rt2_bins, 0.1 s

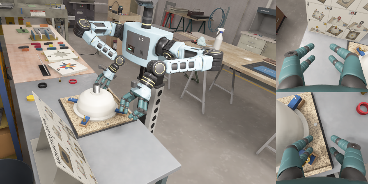R 329 -99 66, 50 -27 -82, -49 -87 0, 43, tips 19 -30 131, 19 30 131, -19 29 131, -19 -34 132. L 556 383 230, 61 -1 -79, -1 -100 0, 38, tips 18 27 131, 19 -27 131, -19 -27 131, -19 27 130. Base. Camera 1048 807 712, -68 -54 -50, -67 73 13

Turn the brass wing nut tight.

0 120 132 128 128 128 128 156 128 128 128 128 128 128 128 128 128 128 128 128 128 128 128 128 128 128 169 128 128 128 128 128 128 128 128 128 128 128 128 128 128 128
